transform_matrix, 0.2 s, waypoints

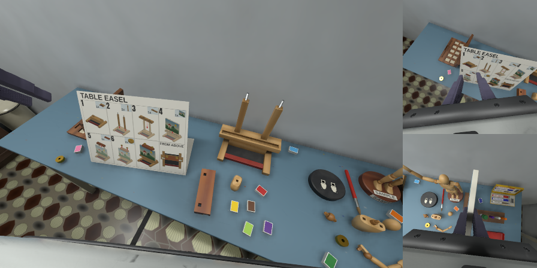R 301 -730 336, 33 -10 -94, -27 -96 1, 15. L 421 451 361, 48 0 -88, 26 -96 14, 40. Base. Camera 146 7 607, 63 6 -78, 9 -100 0
right matrix: 0.905 -0.267 0.330 0.301 -0.248 -0.964 -0.099 -0.730 0.345 0.008 -0.939 0.336; gripper: 0.015
left matrix: 0.839 0.259 0.479 0.421 0.295 -0.955 0.001 0.451 0.458 0.141 -0.878 0.361; gripper: 0.040
base: 0.000 0.000 0.000

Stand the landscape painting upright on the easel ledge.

right matrix: 0.905 -0.266 0.333 0.279 -0.248 -0.964 -0.096 -0.722 0.346 0.004 -0.938 0.383; gripper: 0.000
left matrix: 0.839 0.259 0.479 0.421 0.295 -0.955 0.000 0.451 0.458 0.141 -0.878 0.361
